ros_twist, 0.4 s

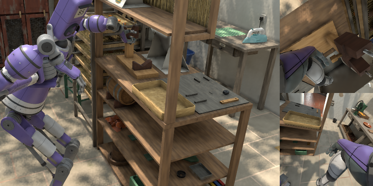R 239 -367 258, -18 18 -97, 98 5 -17, 80, tips 15 -1 124, 21 95 125, 4 94 125, -12 95 122. L 459 575 224, 83 56 -6, 12 -7 99, 34, tips 15 -22 124, 24 -72 126, 6 -72 125, -10 -40 66. Base. Camera 577 -1607 864, -2 90 -44, 100 5 5

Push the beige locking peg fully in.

right_twist: {linear: {x: 0.000, y: 0.000, z: 0.000}, angular: {x: 0.00, y: 0.00, z: 0.00}}
right_gripper: {position: 0.080}
right_thumb: {thumb_x: 0.000, thumb_y: 0.000, thumb_z: 0.000}
right_index: {index_x: 0.000, index_y: 0.000, index_z: 0.000}
right_middle: {middle_x: 0.000, middle_y: 0.000, middle_z: 0.000}
right_ring: {ring_x: 0.000, ring_y: 0.000, ring_z: 0.000}
left_twist: {linear: {x: -0.011, y: 0.023, z: -0.001}, angular: {x: 0.01, y: 0.02, z: 0.00}}
left_gripper: {position: 0.034}
left_thumb: {thumb_x: 0.000, thumb_y: 0.000, thumb_z: 0.000}
left_index: {index_x: 0.000, index_y: 0.000, index_z: 0.000}
left_middle: {middle_x: 0.000, middle_y: 0.000, middle_z: 0.000}
left_ring: {ring_x: 0.000, ring_y: 0.000, ring_z: 0.000}
cmd_vel: {linear: {x: 0.000, y: 0.000}, angular: {z: 0.000}}
